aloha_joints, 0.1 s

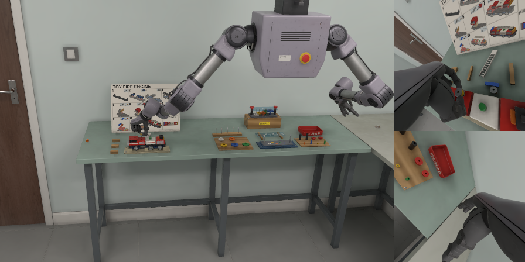R joints -26 41 110 0 -66 6, 321 -551 192, -23 -61 -76, 95 2 -30, 96, tips 15 -12 123, 26 105 124, 5 106 125, -16 106 122, -40 102 103. L joints -14 41 74 13 -35 52, 355 639 89, 0 0 -100, -74 -67 0, 6, tips 15 -30 108, 22 -58 110, 5 -44 63, -12 -43 56, -28 -40 51. Torso joints 646. Base. Camera -1591 606 934, 91 -13 -39, -13 -99 2
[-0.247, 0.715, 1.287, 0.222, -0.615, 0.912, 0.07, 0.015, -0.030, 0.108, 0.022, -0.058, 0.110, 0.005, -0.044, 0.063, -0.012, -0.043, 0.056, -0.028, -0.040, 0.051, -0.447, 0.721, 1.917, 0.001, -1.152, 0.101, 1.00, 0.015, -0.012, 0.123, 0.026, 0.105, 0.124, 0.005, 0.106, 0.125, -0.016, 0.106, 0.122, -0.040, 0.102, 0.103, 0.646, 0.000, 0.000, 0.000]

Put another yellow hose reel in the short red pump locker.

[-0.241, 0.710, 1.277, 0.221, -0.615, 0.912, 0.00, 0.016, -0.037, 0.105, 0.022, -0.052, 0.107, 0.005, -0.044, 0.063, -0.012, -0.043, 0.056, -0.027, -0.040, 0.051, -0.447, 0.720, 1.917, 0.001, -1.152, 0.100, 1.00, 0.015, -0.012, 0.123, 0.026, 0.105, 0.124, 0.005, 0.106, 0.125, -0.016, 0.106, 0.122, -0.040, 0.102, 0.103, 0.646, 0.000, 0.000, 0.000]
